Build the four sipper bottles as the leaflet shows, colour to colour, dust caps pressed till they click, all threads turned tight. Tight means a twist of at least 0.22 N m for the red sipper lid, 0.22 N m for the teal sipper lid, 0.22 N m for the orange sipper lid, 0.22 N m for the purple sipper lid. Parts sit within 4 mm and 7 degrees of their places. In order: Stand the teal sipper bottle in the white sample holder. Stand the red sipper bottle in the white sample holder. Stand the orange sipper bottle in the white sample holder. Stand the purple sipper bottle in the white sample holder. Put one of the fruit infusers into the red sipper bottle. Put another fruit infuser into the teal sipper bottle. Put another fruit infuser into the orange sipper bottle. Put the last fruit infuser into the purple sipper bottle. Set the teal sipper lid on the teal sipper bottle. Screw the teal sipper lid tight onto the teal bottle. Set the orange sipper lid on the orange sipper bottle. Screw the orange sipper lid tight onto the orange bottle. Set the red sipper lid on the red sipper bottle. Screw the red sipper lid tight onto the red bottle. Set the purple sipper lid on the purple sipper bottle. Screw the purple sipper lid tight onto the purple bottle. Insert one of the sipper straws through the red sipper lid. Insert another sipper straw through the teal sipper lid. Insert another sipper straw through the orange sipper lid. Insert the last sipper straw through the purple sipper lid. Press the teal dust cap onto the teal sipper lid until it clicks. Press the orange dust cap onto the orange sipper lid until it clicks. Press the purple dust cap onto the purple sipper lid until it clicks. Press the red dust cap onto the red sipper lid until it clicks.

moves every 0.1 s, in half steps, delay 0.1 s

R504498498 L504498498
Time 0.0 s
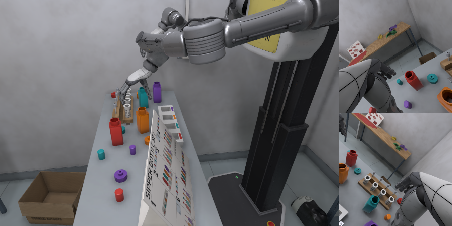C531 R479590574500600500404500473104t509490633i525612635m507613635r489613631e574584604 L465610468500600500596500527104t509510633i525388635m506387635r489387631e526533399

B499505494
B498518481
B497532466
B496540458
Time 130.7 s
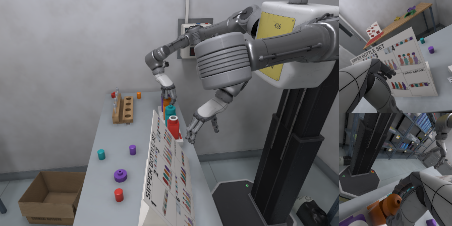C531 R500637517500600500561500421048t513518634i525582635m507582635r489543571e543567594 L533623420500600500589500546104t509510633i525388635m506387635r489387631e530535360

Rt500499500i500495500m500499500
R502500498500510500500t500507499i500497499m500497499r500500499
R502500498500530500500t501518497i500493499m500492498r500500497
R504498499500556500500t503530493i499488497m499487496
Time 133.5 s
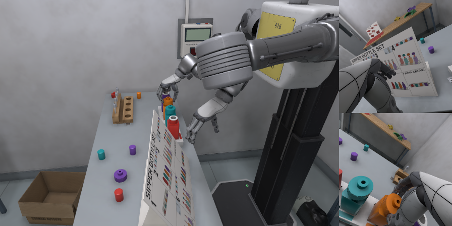C531 R500638517500600499400500504043t514521634i526580635m507580635r489547560e581611582 L533623420500600500589500546104t509510633i525388635m506387635r489387631e530535360

R504498499502526500500t502531491
R502498500502518500500t502531491
R502498498500494500500t502531491
Rt502531491
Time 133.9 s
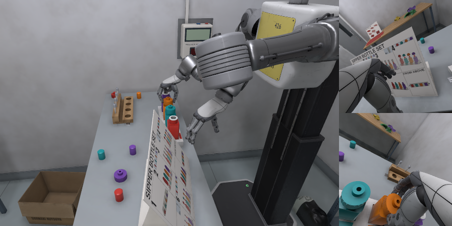C531 R500638517500600499401500513043t514521634i526580635m507580635r489547560e580613579 L533623420500600500589500546104t509510633i525388635m506387635r489387631e530535360

Rt502531491
R504498499500502500500t502531491
Rt502531491
R502498500500506500500t502531491
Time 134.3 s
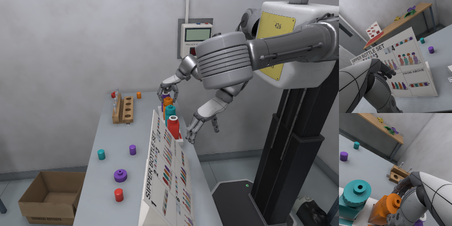C531 R501638517500600499401500512043t514521634i526580635m507580635r489547560e581613579 L533623420500600500589500546104t509510633i525388635m506387635r489387631e530535360

R502498500500518500500t502531491
R504498499500526500500t502531491
R504498497500518500500t502531491
Rt502531491i497483496
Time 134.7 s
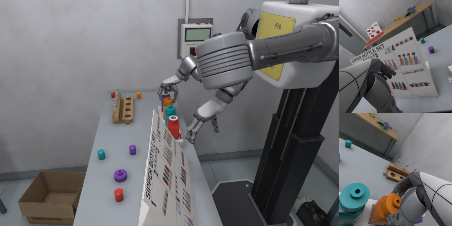C531 R501638517500600499403500524043t514521634i527580635m508580635r489547560e580616575 L533623420500600500589500546104t509510633i525388635m506387635r489387631e530535360

Rt502531491
Rt503531491
Rt501521495i498489498m499489497
R502498500t500505500i499497500m500497500
R502496500t500499500i500501500m500501500
hold
R502498500500504500500i500501500m500501500
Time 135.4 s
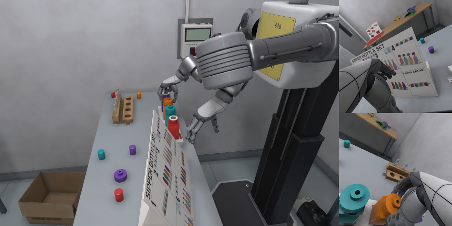C531 R501638517500600499403500524047t513518634i527581635m508582635r489547560e580616575 L534623420500600500589500546104t509510633i525388635m506387635r489387631e530535360

R502498500t500500499i500501500m500501500
Rt500497500i500504500m500504500
Rt499493500i499508500m500508500r500498504
Rt499494500m499506500r500499506
